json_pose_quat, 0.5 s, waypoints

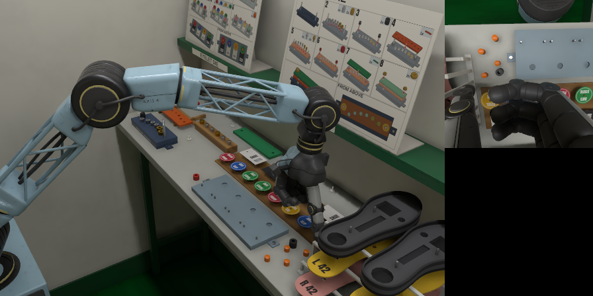R 738 -378 70, -11 5 -99, 15 99 4, 51, tips 0 -100 172, 30 -25 119, 0 -25 119, -30 -25 119. Base. Camera 68 -1015 783, 50 70 -51, 81 -58 -1
{"arm": {"position": [0.738, -0.378, 0.070], "rotation": [0.058, -0.073, -0.995, -0.023], "gripper": 0.051, "thumb": [0.000, -0.100, 0.172], "index": [0.030, -0.025, 0.119], "middle": [0.000, -0.025, 0.119], "ring": [-0.030, -0.025, 0.119]}, "base": [0.000, 0.000, 0.000]}

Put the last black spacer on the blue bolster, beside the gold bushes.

{"arm": {"position": [0.705, -0.372, 0.075], "rotation": [0.119, 0.218, -0.969, -0.001], "thumb": [0.000, -0.099, 0.173]}}
